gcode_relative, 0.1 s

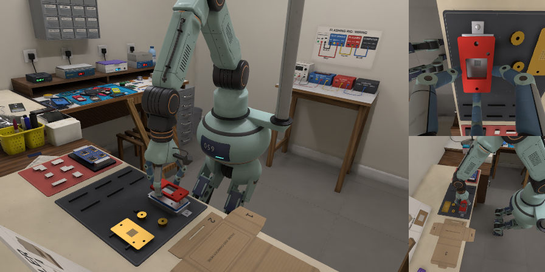R 449 90 53, -1 2 -100, 87 -49 -1, 56, tips 0 -38 146, 33 18 146, -29 16 146. Base. Camera 929 559 514, -75 -52 -41, -59 80 6

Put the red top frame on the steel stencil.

G91 G1 X0.0 Y0.0 Z-1.0 A0.0 B0.0 C-0.5 S41.7
